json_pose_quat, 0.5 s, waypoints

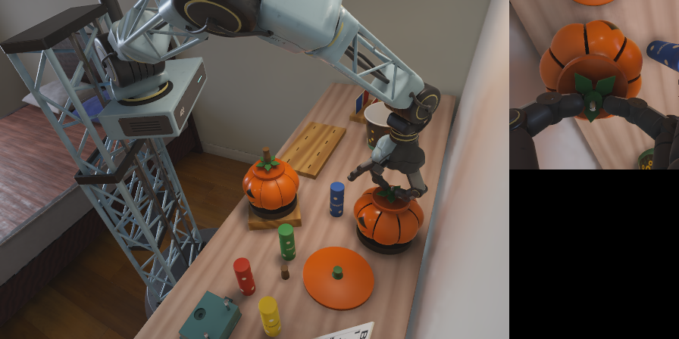R 726 -146 176, -1 2 -100, -69 72 2, 21, tips 0 -24 157, 30 107 170, 0 21 160, -30 107 170. Base. Camera 510 -794 818, -17 75 -64, 99 10 -14
{"arm": {"position": [0.726, -0.146, 0.176], "rotation": [0.003, 0.372, -0.928, -0.011], "gripper": 0.021, "thumb": [0.000, -0.024, 0.157], "index": [0.030, 0.107, 0.170], "middle": [0.000, 0.021, 0.160], "ring": [-0.030, 0.107, 0.170]}, "base": [0.000, 0.000, 0.000]}

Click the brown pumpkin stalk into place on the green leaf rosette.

{"arm": {"position": [0.726, -0.146, 0.200], "thumb": [0.000, -0.024, 0.158], "index": [0.030, 0.124, 0.157], "ring": [-0.030, 0.124, 0.157]}}
